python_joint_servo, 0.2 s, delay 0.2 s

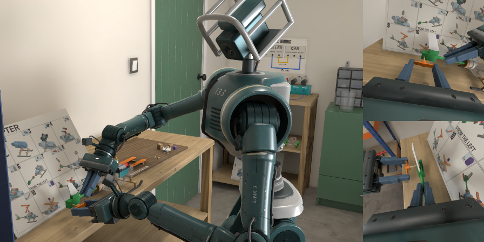R joints 65 25 -79 93 -119 47 8, 525 56 917, 36 61 -70, 87 -49 1, 7. L joints 2 29 -21 113 -153 28 1, 520 141 908, 85 -46 -26, -48 -88 0, 47. Torso joints 410. Base. Camera 300 1194 1423, -6 -97 -24, -100 5 2
right.servo_j([1.128, 0.428, -1.375, 1.630, -2.079, 0.812, 0.135])
right.gripper.move(0.007)
left.servo_j([0.039, 0.508, -0.361, 1.978, -2.663, 0.482, 0.019])
left.gripper.move(0.047)
torso.move(0.410)
base.move(0.000, 0.000, 0.000)

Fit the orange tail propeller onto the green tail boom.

right.servo_j([1.129, 0.427, -1.375, 1.632, -2.077, 0.813, 0.134])
right.gripper.move(0.006)
left.servo_j([0.084, 0.445, -0.357, 1.926, -2.641, 0.508, -0.043])
left.gripper.move(0.045)
